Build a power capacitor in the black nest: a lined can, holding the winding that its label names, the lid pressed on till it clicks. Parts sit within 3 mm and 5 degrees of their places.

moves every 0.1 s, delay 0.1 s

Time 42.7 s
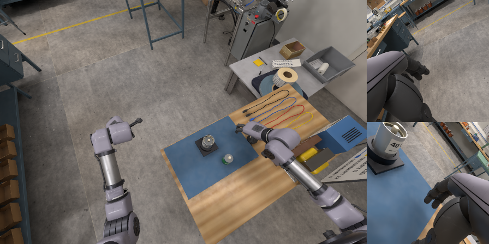C565 R584688318509599511430498571068t515505624i524588626m505589625r489540566l473538559e628628223 L429678325500600509575506434096t515512623i526395624m505394625r484394622l460398603e453650223

R537517505503505497500
R527515504502504498500
R517512502502503499500
R508507501
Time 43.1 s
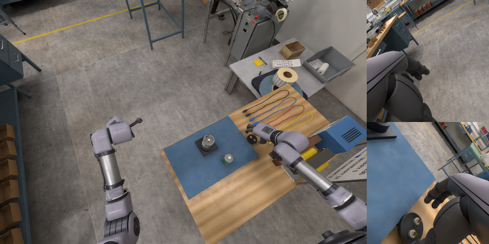C565 R598695320512598513435498576068t515505624i524588626m505589625r489540566l473538559e633622223 L429678325500600509575506434096t515512623i526395624m505394625r484394622l460398603e453650223

R502503500500500499500
hold
hold
R499502500500504500500
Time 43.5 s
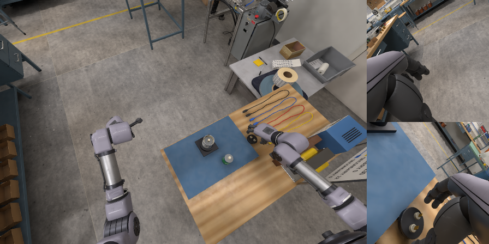C565 R600696320513598514435498576068t515505624i524588626m505589625r489540566l473538559e633623223 L429678325500600509575506434096t515512623i526395624m505394625r484394622l460398603e454650223

R499504500500507500500
R498509499499508499500
R498512499499508499500
R497515500
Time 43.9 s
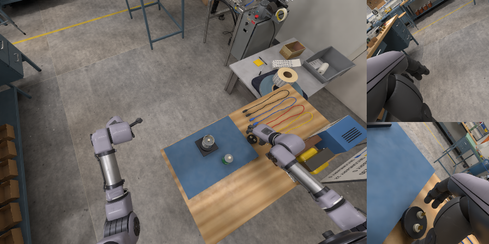C565 R599699320515598511443499582068t515505624i524588626m505589625r489540566l473538559e629627221 L429678325500600509575506434096t515512623i526395624m505394625r484394622l460398603e454650223

R498516499
R499510500
R500503500
hold
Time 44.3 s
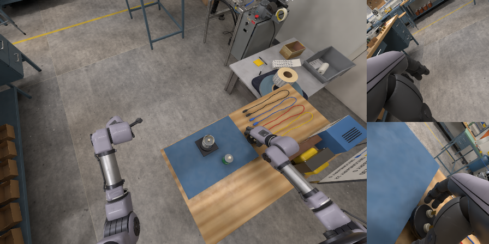C565 R598704320515598511445499584068t515505624i524588626m505589625r489540566l473538559e623633219 L429678325500600509575506434096t515512623i526395624m505394625r484394622l460398603e454650223

Rt500503500i500499500m500498500
Rt500506500i500495500m500495500
Rt500509500i499492500m500492500
Rt500510500i499490500m500490500
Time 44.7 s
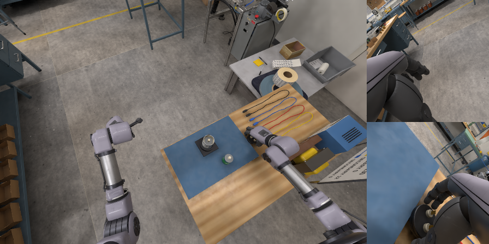C565 R599704320516598511445499584061t515509624i524585626m505585626r489540566l473538559e623633219 L429678325500600509575506434096t515512623i526395624m505394625r484394622l460398603e454650223

Rt500511500i499490500m500489500
Rt500498500i500500499m500489500
Rt501512498i500495499m500495498r500500499l500500499
Rt502528494i499489498m500491496r500500497l500500497
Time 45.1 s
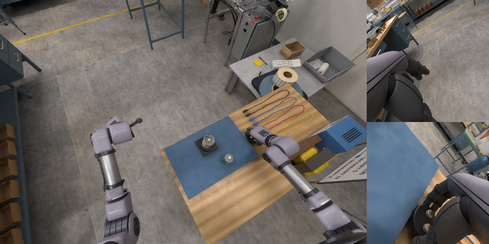C565 R599704320516598511445499584051t515511625i523579625m505577626r489540566l473538559e623633219 L429678325500600509575506434096t515512623i526395624m505394625r484394622l460398603e454650223

R500498499t503540489i499483497m500486494
R499488500500499500500t503537490m500484495r500500497l500500498
R496476500500497500500t504537489i498480496m500481494r500500497l500500498
R483469498500491500500l500500498
